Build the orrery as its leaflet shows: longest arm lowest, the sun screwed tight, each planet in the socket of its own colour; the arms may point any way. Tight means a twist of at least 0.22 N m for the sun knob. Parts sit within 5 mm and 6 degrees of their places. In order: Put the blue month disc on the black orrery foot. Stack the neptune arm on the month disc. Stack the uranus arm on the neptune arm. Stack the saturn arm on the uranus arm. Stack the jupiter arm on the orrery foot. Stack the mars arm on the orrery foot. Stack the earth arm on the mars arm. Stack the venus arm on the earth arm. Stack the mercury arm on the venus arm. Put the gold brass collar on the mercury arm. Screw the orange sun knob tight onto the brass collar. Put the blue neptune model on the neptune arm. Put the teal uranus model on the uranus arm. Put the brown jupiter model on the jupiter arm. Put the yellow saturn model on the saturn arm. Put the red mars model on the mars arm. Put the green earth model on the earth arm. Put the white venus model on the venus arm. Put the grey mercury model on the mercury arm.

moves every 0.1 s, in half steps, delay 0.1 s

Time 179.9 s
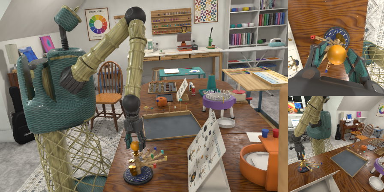C519 R475659510500600500401500515062e484503579

R500502500499390501500
R501500501499390501500e448456441
R499500501500390500500e445460439
R499502501499390499500
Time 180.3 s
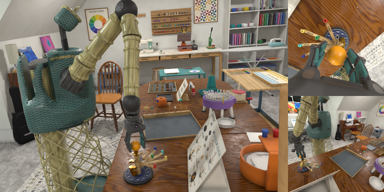C519 R476659510500600500416500445062e473494564

R500502500499390499500e443468437
R500500500500390500500
R499500501499390501500
R499502501499392501500
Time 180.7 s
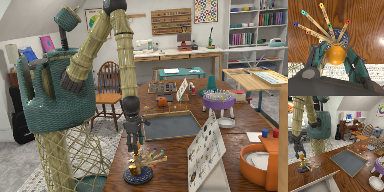C519 R476658510500600500496500400062e462488550

R499502501500392500500
R500502500500390500500e461488459
R500502500499390499500
R500502503499392499500
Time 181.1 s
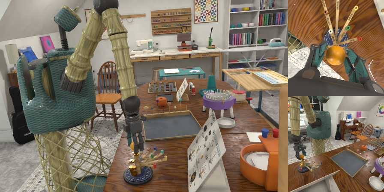C519 R476659510500600500564500423062e453487539

R499500501500392500500e469494472
R499500499500392500500
R500502500499390499500
R499502501499390499500
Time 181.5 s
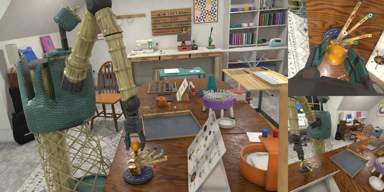C519 R476659510501600500600499506062e446487531

R499500501499392501500
R499502501499392501500
R501502501499390499500e465500468
R500502500500392500500
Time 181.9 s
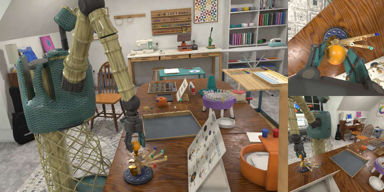C519 R476659510500600500570500571062e440487524

R499502501500420500500
R500500500500464500500
R499502501
R500502503500502500479
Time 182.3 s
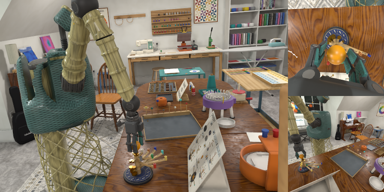C519 R476659510500600500540500592062e436488519

hold
hold
hold
hold
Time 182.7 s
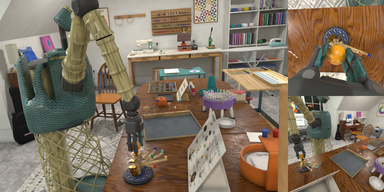C519 R476659510500600500541500591050e436488519

R499500501500528500500
R499500501500574500500
R500500503500602500500
R500500503500610500500
